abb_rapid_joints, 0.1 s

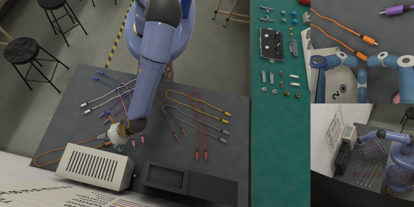R joints -23 57 -21 89 -25 34 -79, 614 -45 41, 18 -49 -85, -32 79 -52, 19, tips 0 -18 133, 15 9 133, -15 8 133. Torso joints 573. Base. Camera 727 165 809, -39 -7 -92, -22 98 2
MoveAbsJ [-23.1,57.1,-21.0,89.3,-25.0,33.5,-78.8], vmax, fine, tool0;
g_MoveTo 19.1;
Set_thumb [0.0,-17.7,132.6];
Set_index [15.2,8.9,132.7];
Set_middle [-15.3,8.4,132.7];
Set_torso [572.7];
Set_base [0.0,0.0,0.0];

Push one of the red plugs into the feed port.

MoveAbsJ [-23.0,59.8,-21.0,87.7,-25.1,31.7,-77.6], vmax, fine, tool0;
g_MoveTo 19.2;
Set_thumb [0.0,-17.3,132.7];
Set_index [15.7,8.9,132.7];
Set_middle [-15.1,8.6,132.8];
